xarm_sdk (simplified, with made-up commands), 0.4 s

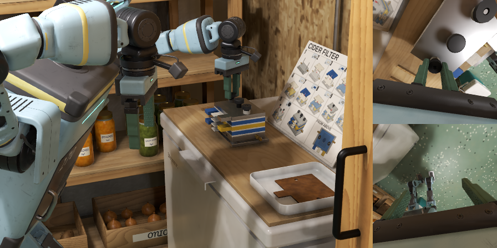R 354 -247 302, 0 0 -100, 0 -100 0, 110. L 452 522 133, 0 0 -100, -59 -81 0, 26. Base. Camera 648 -1357 748, -17 92 -35, 98 17 -3
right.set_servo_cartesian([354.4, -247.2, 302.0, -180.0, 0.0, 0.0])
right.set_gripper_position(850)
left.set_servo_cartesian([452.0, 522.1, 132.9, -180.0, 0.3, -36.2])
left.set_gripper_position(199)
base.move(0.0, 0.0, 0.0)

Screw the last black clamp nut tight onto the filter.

right.set_servo_cartesian([354.4, -247.1, 302.0, -180.0, 0.0, 0.0])
left.set_servo_cartesian([452.0, 522.1, 133.1, -180.6, -0.2, -91.0])
left.set_gripper_position(0)
base.move(0.0, 0.1, 0.0)
